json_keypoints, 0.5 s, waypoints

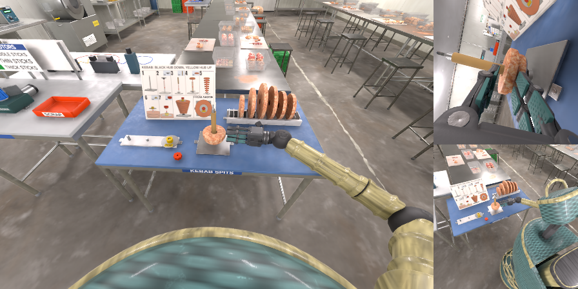R 702 4 780, 12 99 -8, -1 -8 -100, 33. Base. Head 6 47. Camera 130 7 1314, 68 7 -73, 11 -99 0
{"arm": {"points": [687.5, -115.2, 789.3, 701.9, 5.6, 806.5, 701.4, 1.6, 753.8]}, "base": [0.0, 0.0, 0.000], "head": [0.108, 0.817]}

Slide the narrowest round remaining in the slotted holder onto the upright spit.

{"arm": {"points": [739.0, -100.1, 897.4, 770.8, 8.1, 848.5, 772.2, -24.2, 806.6]}}
